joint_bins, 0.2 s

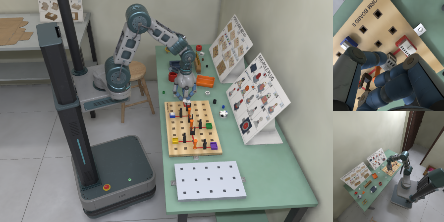R joints 80 -70 17 121 0 42 7, 413 -220 102, 0 0 -100, 96 -29 0, 15, tips 0 -17 157, -15 0 129, 0 17 159, 23 0 97. Torso joints 580. Base. Camera -128 -1264 1042, 29 69 -66, 92 -38 1

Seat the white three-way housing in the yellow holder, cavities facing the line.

140 145 123 136 129 126 173 0 128 128 128 128 128 128 128 128 128 128 128 128 128 128 128 128
